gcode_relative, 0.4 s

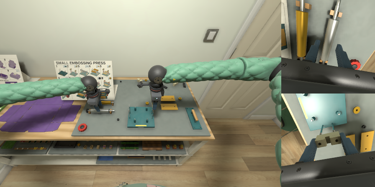R 563 -79 161, 0 -1 -100, 100 1 0, 58. L 603 285 72, 0 -1 -100, -100 0 0, 41. Base. Camera 144 2 664, 71 0 -71, 0 -100 0

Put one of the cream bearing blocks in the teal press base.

T1 G91 G1 X-2.0 Y2.6 Z-8.6 A0.4 B0.1 C0.0 S43.0
